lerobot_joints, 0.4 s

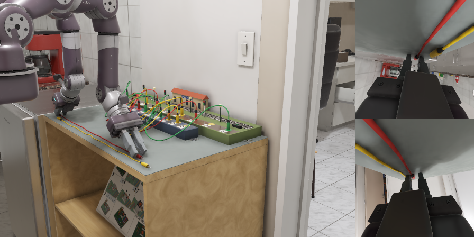R joints -15 60 25 100 -81 47 7, 367 -274 19, 2 -75 -67, 100 2 0, 21. L joints -5 45 52 82 -83 48 -1, 358 328 19, -2 74 -67, -100 -2 1, 21. Torso joints 820. Base. Camera -167 -1174 408, 58 77 -27, 80 -61 -1
{"right_j1.pos": -14.9, "right_j2.pos": 60.4, "right_j3.pos": 24.5, "right_j4.pos": 99.7, "right_j5.pos": -80.5, "right_j6.pos": 47.3, "right_j7.pos": 6.6, "right_grip.pos": 22, "left_j1.pos": -5.1, "left_j2.pos": 45.5, "left_j3.pos": 51.9, "left_j4.pos": 82.3, "left_j5.pos": -82.8, "left_j6.pos": 48.1, "left_j7.pos": -1.1, "left_grip.pos": 22, "t1.pos": 820.4, "forward.pos": 0.0, "left.pos": 0.0, "turn_left.pos": 0.0}

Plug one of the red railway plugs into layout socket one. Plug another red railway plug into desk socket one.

{"right_j1.pos": -14.9, "right_j2.pos": 60.9, "right_j3.pos": 24.6, "right_j4.pos": 99.1, "right_j5.pos": -80.8, "right_j6.pos": 47.1, "right_j7.pos": 6.8, "right_grip.pos": 22, "left_j1.pos": -5.3, "left_j2.pos": 46.3, "left_j3.pos": 51.8, "left_j4.pos": 81.5, "left_j5.pos": -82.8, "left_j6.pos": 48.2, "left_j7.pos": -1.0, "left_grip.pos": 22, "t1.pos": 820.0, "forward.pos": -0.1, "left.pos": -0.2, "turn_left.pos": 0.0}
